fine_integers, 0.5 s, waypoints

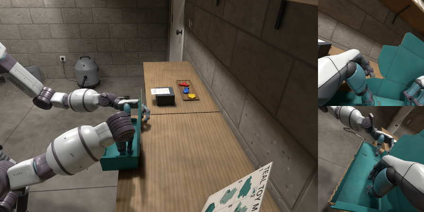R 755 -179 883, -4 -2 -100, 19 98 -3, 22, tips 22 37 153, 30 79 154, 6 80 154. L 829 18 919, 35 -85 -39, -91 -22 -34, 56, tips 0 7 150, 30 -56 147, 6 -82 154. Base. Camera 835 -928 1568, 8 85 -51, 100 -9 1
75456,-17934,88267,-2954,-30938,369,2206,2155,3655,15327,3005,7851,15393,613,7952,15361,82934,1841,91894,16536,-16229,14079,5635,12,749,15008,3005,-5640,14676,594,-8212,15423,0,0,0

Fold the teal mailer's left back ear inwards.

75424,-18144,87065,-2936,-30943,503,2823,2155,3455,15327,2979,8377,15584,500,8276,15562,81107,3266,91338,15195,-16498,12115,10039,2033,1460,15121,2993,-10443,15373,590,-11212,15432,-12,-1,1
